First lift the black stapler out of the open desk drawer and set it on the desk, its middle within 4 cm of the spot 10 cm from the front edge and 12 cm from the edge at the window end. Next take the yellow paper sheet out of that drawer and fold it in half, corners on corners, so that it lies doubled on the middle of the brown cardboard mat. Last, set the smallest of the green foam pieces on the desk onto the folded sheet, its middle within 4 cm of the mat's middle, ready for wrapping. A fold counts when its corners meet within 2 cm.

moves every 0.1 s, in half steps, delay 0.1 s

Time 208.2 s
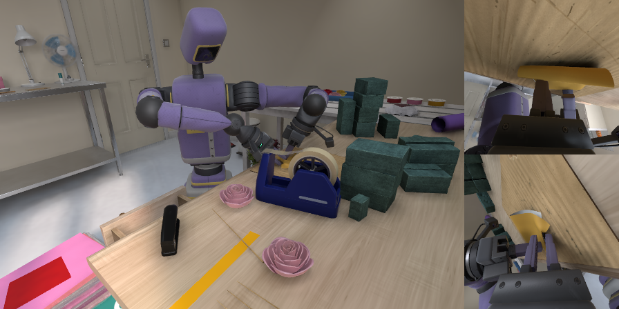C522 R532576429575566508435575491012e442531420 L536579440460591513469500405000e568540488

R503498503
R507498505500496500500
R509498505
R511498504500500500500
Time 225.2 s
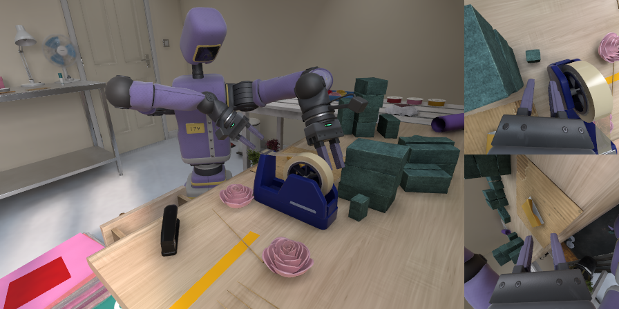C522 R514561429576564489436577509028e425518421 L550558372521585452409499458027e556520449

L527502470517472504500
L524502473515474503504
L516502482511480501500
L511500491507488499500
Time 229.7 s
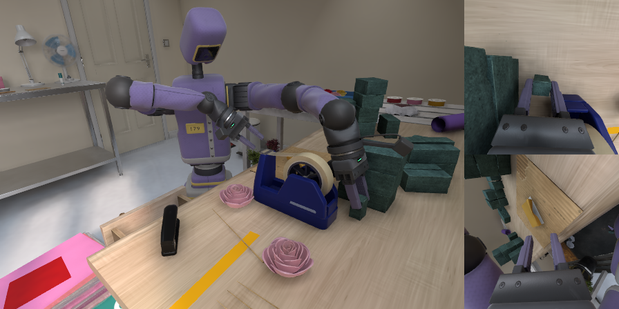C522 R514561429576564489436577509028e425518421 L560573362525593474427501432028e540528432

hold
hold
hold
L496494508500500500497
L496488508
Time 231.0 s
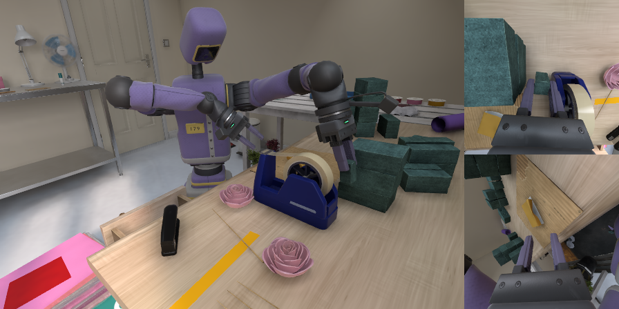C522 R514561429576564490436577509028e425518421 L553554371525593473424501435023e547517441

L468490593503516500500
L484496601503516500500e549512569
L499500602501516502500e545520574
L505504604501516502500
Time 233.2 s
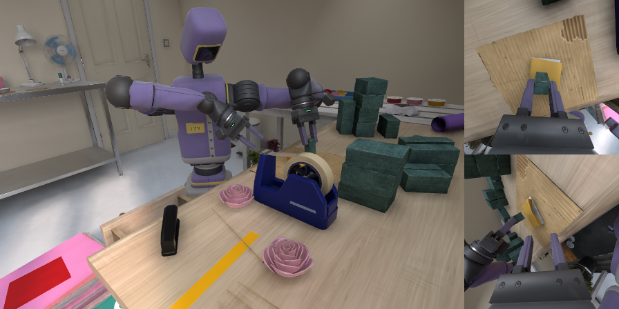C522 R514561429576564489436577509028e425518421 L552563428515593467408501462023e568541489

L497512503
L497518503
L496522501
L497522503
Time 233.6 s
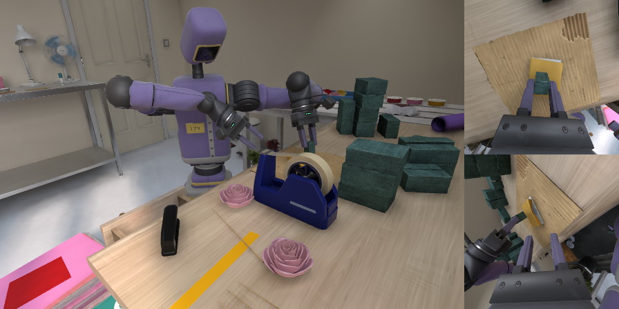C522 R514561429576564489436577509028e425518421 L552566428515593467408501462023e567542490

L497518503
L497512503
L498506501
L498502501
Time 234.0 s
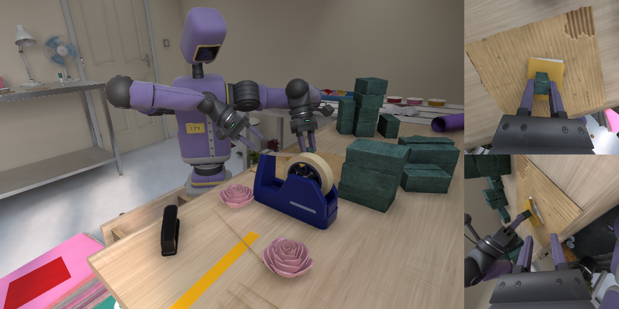C522 R514561429576564489436577509028e425518421 L551570428515593467408501462023e567543491

hold
hold
L498498504500500500509
hold
L498498501
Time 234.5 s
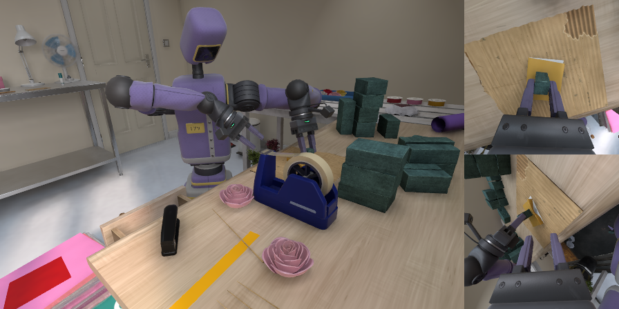C522 R514561429576564489436577509028e425518421 L551571428515593467408501462023e567543492

hold
L498498501500500500516
hold
hold
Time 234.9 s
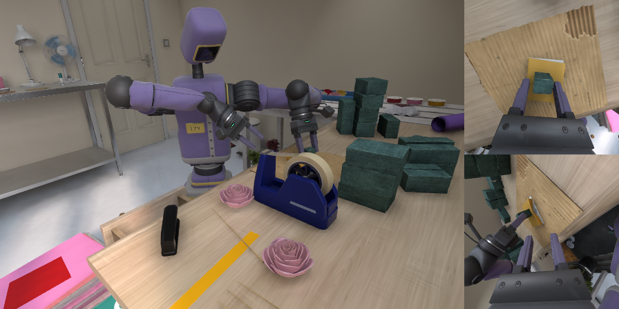C522 R514561429576564489436577509028e425518421 L551571427515593467408501462048e567543491

hold
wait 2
L497496503500500500503
L497490503500500500510
L498480504
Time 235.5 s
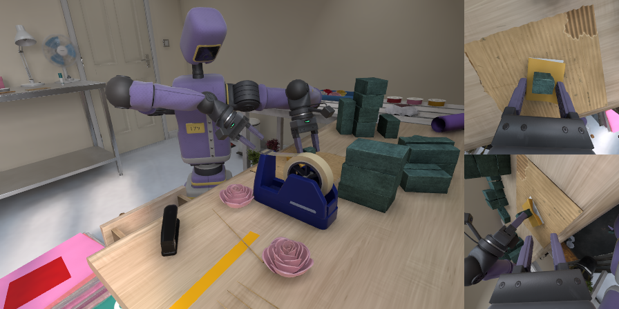C522 R514561429576564489436577509028e425518421 L551570428515593467408501462057e567543491

L498468507
L502458509
L512452511
L528450516
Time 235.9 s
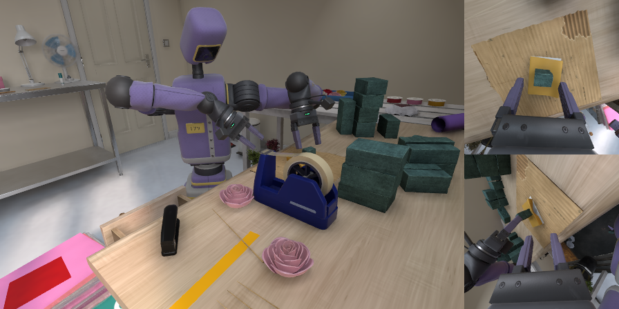C522 R514561429576564489436577509028e425518421 L552563429515593467408501462058e567541490

L546448522
L559450524e500494513
L560456526e500484518
L546468519e500484513
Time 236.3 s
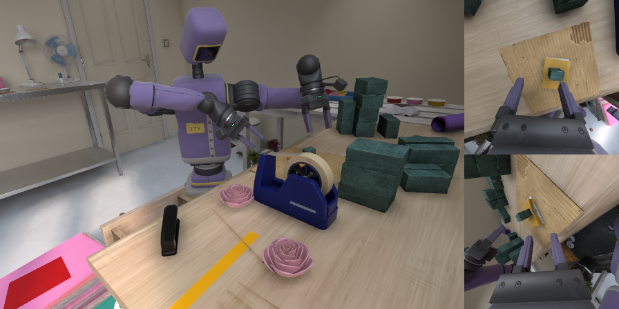C522 R514561429576564490436577509028e425518421 L561553433514593467408501462058e567541492

L529478513e501488504
L514488507e501490502
L503496503e500496500
hold
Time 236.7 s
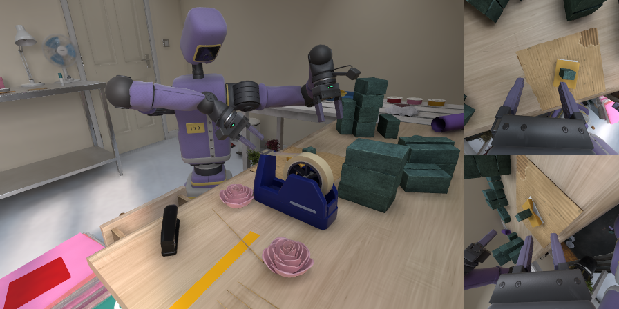C522 R514561429576564490436577509028e425518421 L569548435514593467408501462058e567539494

hold
hold
hold
hold
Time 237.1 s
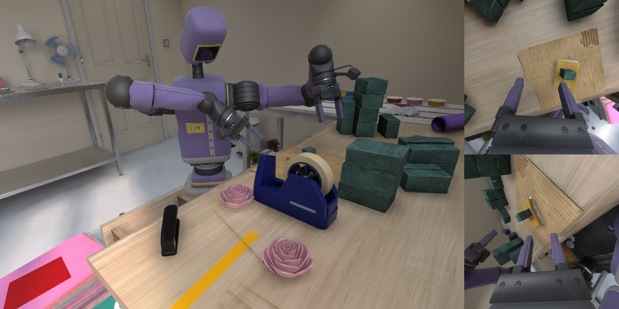C522 R514561429576564489436577509028e425518421 L569548435515593467408501462058e567539494

hold
hold
hold
hold
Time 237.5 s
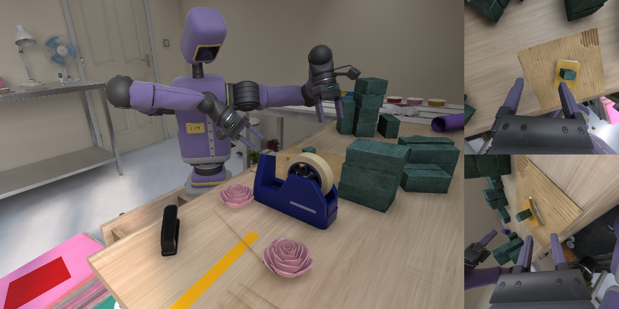C522 R514561429576564489436577509028e425518421 L569548435515593467408501462058e567539494

done
